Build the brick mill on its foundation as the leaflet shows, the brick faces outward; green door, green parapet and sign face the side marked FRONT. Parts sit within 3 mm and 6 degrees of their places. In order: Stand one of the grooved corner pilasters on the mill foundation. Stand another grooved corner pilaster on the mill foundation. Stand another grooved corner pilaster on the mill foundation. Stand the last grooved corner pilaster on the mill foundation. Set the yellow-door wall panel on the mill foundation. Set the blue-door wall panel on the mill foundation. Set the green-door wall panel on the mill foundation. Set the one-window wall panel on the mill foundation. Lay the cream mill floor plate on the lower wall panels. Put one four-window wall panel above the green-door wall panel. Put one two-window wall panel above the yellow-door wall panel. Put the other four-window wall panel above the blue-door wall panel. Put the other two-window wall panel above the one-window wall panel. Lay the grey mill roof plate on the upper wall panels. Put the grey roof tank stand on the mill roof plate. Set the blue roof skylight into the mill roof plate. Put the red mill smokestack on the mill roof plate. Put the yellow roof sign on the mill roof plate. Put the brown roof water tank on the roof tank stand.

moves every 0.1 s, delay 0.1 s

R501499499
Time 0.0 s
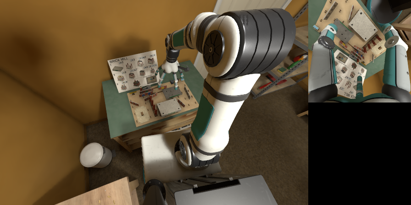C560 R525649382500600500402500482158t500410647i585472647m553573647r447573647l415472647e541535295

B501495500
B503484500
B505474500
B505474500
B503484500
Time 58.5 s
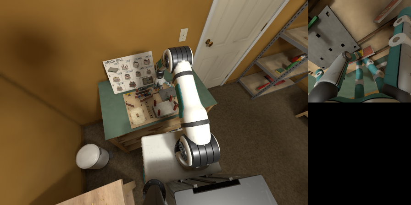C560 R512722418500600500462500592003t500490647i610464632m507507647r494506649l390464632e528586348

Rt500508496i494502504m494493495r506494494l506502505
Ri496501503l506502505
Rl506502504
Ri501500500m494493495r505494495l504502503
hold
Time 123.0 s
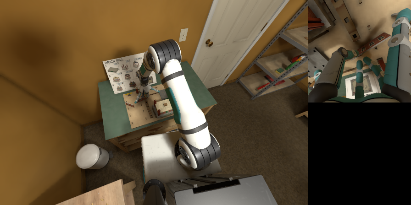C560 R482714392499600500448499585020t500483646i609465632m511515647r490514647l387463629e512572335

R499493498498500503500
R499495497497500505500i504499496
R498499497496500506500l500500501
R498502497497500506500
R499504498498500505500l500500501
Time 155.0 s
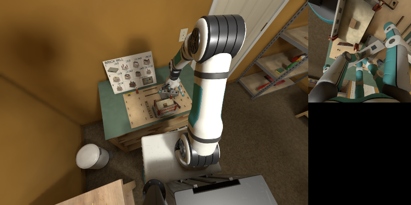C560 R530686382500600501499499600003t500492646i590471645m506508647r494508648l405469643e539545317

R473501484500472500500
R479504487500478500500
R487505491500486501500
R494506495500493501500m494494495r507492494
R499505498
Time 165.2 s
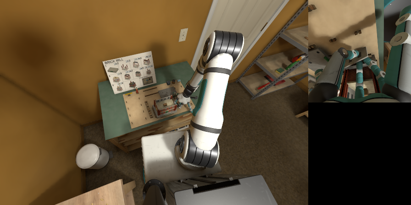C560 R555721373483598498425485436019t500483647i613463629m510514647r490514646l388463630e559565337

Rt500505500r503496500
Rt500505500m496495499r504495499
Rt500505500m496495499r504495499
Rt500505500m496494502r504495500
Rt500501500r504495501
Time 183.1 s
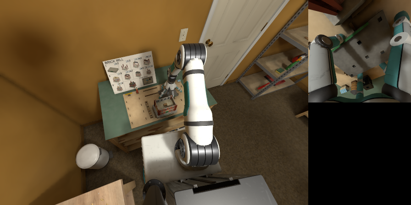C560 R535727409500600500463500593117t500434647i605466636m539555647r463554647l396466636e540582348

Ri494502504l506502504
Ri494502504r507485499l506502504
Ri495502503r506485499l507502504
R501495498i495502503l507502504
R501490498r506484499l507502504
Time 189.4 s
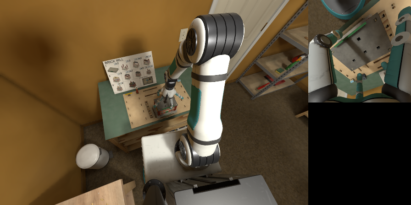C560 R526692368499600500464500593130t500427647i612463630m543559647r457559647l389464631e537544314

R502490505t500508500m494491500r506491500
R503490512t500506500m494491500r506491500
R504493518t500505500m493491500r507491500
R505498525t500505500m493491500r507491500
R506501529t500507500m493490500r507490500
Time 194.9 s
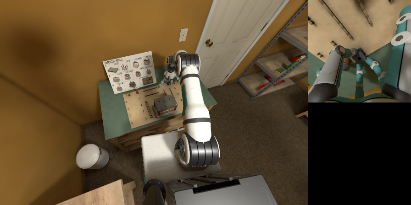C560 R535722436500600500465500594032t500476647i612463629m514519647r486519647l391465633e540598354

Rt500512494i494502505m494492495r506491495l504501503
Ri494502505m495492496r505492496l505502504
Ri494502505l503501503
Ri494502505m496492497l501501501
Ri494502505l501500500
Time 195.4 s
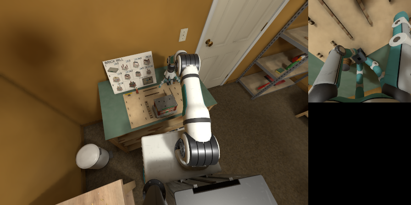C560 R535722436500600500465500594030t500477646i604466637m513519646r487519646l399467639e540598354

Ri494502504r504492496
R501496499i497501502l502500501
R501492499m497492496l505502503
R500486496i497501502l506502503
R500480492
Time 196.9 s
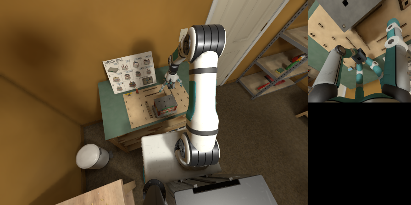C560 R533691398500600501465499594029t500477646i596469642m513518646r487518646l411471645e540554328

R497483453
R497489454
R498497459
R499503468
R499505479
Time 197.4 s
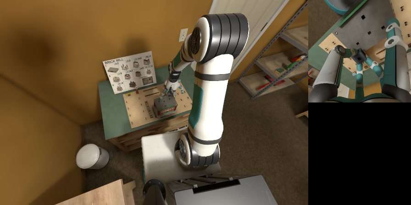C560 R532687377500600501465499594029t500477646i596469642m513518646r487518646l411471645e540544315

R500506489m498491496r503491496
R501504495
hold
hold
R501499499
hold
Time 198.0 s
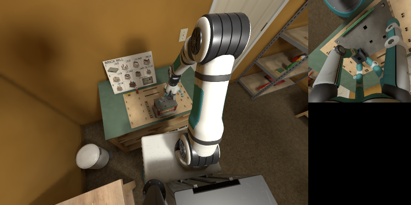C560 R532689374500600500465500594030t500477646i596469642m514518646r487518646l411471645e540544315

R501500500
R501501500499500500500
R501501500498500499500
R501502500497500499500
R500503500
R501504500
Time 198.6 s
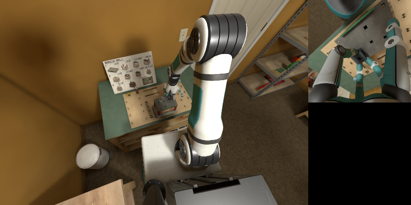C560 R532690374501600497465503594030t500477646i596469642m514518646r487518646l411471645e539545317

R501504499
R501504499
R501503499
R501502499
R501501499r502491497
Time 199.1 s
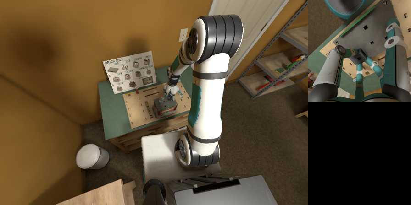C560 R532693374501600497465503594030t500477646i596469642m514518646r487518646l411471645e539546318

hold
hold
R501499499t500509496m498494497r501493497
Rt500503499m499498499r501498499
Rt500499500m501500500r500501500
Rm501500500
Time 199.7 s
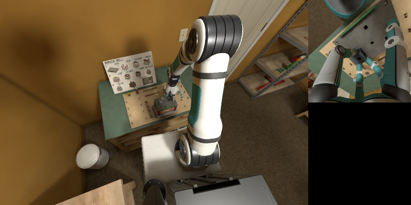C560 R532693374501600497465503594032t500476647i596469642m514519646r486519647l411471645e539546319

R501499499m501500500r499501500
Rt500499500m501501500
Rt500497500i501500499m502502500r497503500l498499499
R501498499t500493500i506498496m504506500r496505500l491497495
R501495499t500495500i510497493m503505500l487496493
R501492500i510496492l483495490
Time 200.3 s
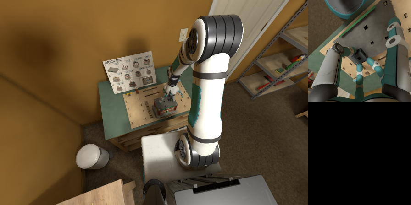C560 R532692374501600497465503594044t500470647i601467639m517524646r483524647l404469641e539546318

R502486502i510496492l488496492
R504482507i508497493l490497492
R508484516l494498495
R512490526
R517501536l498499498
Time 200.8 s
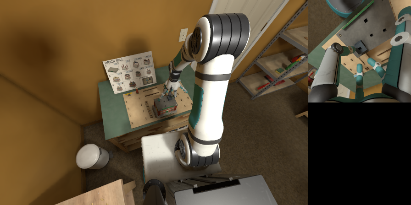C560 R534685381501600497465503594046t500469647i612464630m518525646r482525647l388464630e541545317

R520510544501500500500i501500499
R521517546
R521520546l498499498
R521521546502500500500
R522521546
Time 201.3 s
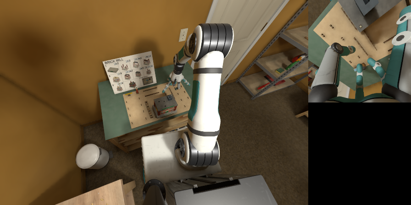C560 R544694406501600497465503594046t500469647i613463629m518525646r482525647l388464630e545560334

R522521546l499500499
R521521547502500500500
R520521547
R520521546
R519523543l498499498
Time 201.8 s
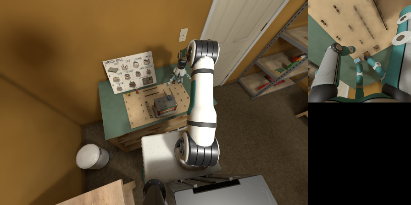C560 R554705431500600498465502594046t500469647i613463629m518525646r482525647l389464631e550583349

R518524539502500500500
R514524530
R509522520
R504516510
R502510504
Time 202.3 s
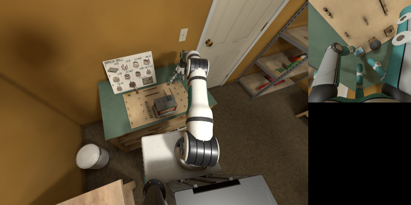C560 R560718445500600499465501594046t500469647i613463629m518525646r482525647l387463629e553607355

hold
R500501499
hold
hold
R500502499t500501500m499499500r501499500
R500505499t500503499i499500501m499498499r502497499l501500501
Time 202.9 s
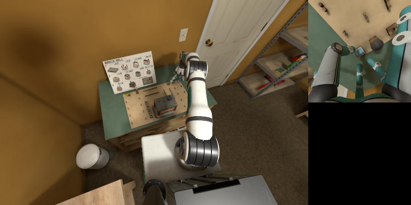C560 R560719446500600500465500594046t500469647i613463629m518525646r482525647l387463629e553609356

R501510499t500501500i501500500m500499500r501499500
R501512499
R500512498
R500507499
R500503498
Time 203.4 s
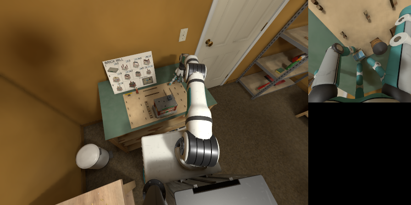C560 R560725446500600500465500594043t500470647i612464630m518524646r483524647l388463630e553614356

hold
hold
Rt500502500m499499500r501498500
Rt500505500m497496500r503496500
Rt500505500r503496500
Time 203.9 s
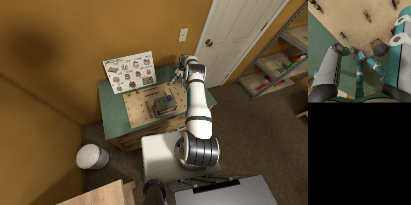C560 R561725446500600500465500594040t500472647i612464630m517523647r484522647l388463630e553614356

R500499499t500505500m497496500r503496500
Rt500505500m497496500r503495500
Rt500505500m497496500r503495500
Rt500505500m497496500r503495500
Rt500501500m497496500r501499500
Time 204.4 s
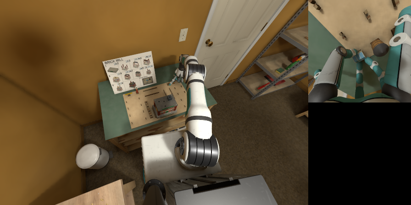C560 R561725446500600500465500594026t500479647i612464630m513518647r488517647l388463630e553614356

Rt500502499m499499499r502498499
Rt500506497i499500500m498497498r503495497
Rt500509495i496501503m496495496r505493495l504502504
Rt500510495i494502505m496494496r505492495l507503506
Ri494502505l508503506
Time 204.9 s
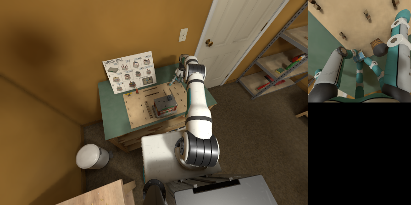C560 R560725446500600500465500594023t500481646i605466636m512516646r489516646l391465633e553614356

Ri496501503l506502505
Rr504493497l506502504
Ri499500501l506502504
Rl506502504
Rr504492496l507502504
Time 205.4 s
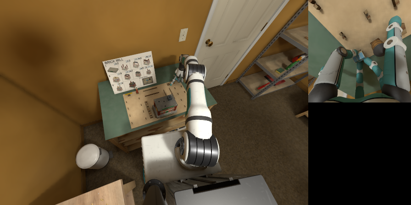C560 R561725446500600500465500594023t500481646i600468640m512516646r489516647l401468640e553614356

R500495499
R500490499l505502503
R500483498i499500500m498494498r503492496l505501502
R499477496
R496471491i498501501l503501501
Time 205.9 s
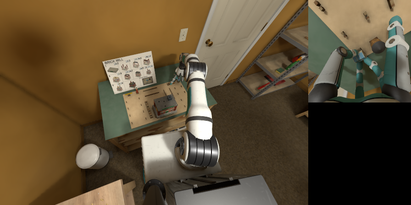C560 R560719445500600500465500594023t500481646i599468640m512516646r489516647l410470644e553608355

R492470484i495502503m497494497
R487472475
R483476467
R480479463i497501502
R480480461
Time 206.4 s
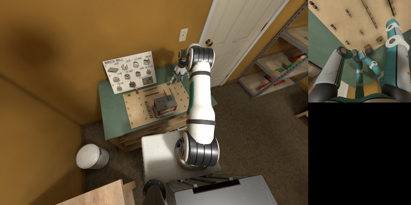C560 R553706432500600501465499594023t500481646i594469643m512516646r489516647l410471645e549583349

R480481460
R479481460
R479481460i501500499m498494497r503492496
R479481460
R480481460
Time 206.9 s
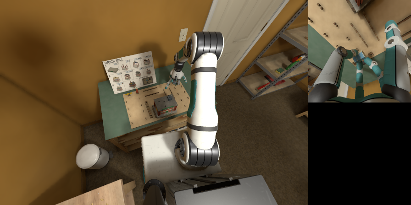C560 R543696411500600501465499594023t500480646i593470644m512516646r489515647l410471645e544563337

R480481461i498500501
R480481461
R479482460
R479483459
R479485460
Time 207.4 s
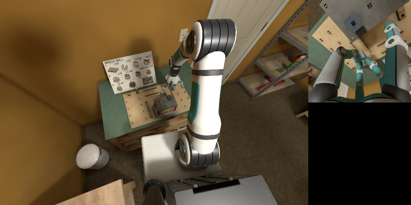C560 R532687390500600501465499594023t500480647i591470645m512516646r489515647l410471645e540548321

R480490460
R480496460
R483504465
R486511472
R491516482
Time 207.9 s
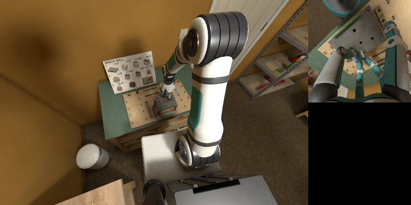C560 R522687371501600501465500594023t500480647i591470645m512516646r489515647l410471645e536542312

R496517489
R500513495r502491496
R501508498
R501503499
hold
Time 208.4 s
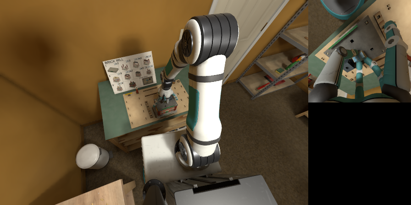C560 R521693368500600500465500594023t500480647i591470645m512516646r488515647l410471645e534544315

hold
hold
R501500500500499500500
R501501500500498500500
R501501500500497499500
R501501500499497499500
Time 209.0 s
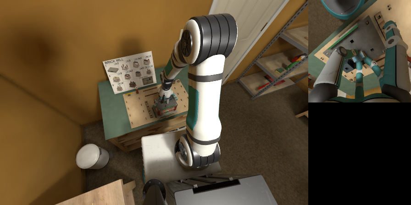C560 R521694368501600500463500593023t500480647i591470645m512516646r488515647l410471645e534545316

R501501500499498499500m499494497
R501501500
R501502500
R501503499
R501503499
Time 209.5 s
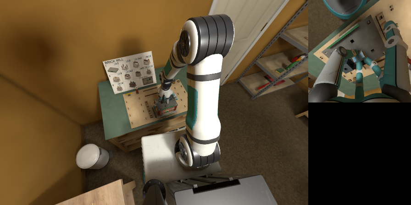C560 R521695369502600499461502592023t500480647i591470645m512516646r488515647l410471645e534546317

R501503499
R501503499
R501503499
R501499499
hold
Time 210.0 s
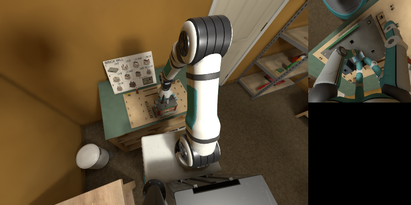C560 R521696369502600499461502592023t500480647i591470645m512516646r489515646l410471645e533546318

hold
Rt500510495m500494499r502492497
hold
hold
hold
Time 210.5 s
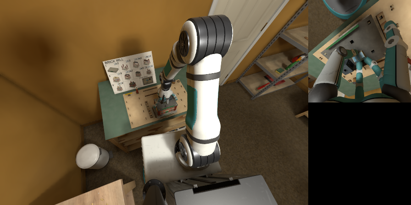C560 R521696369502600499461501592023t500480647i591470645m512516647r489515647l410471645e533546317

Rt500505498m500497499r501496499
R501499499t500499500m500500499r500500499
Rm500501500r500501500
Rm501501500r499501500
Rt500500499m501501500
Rt500499500m502502500r498501500
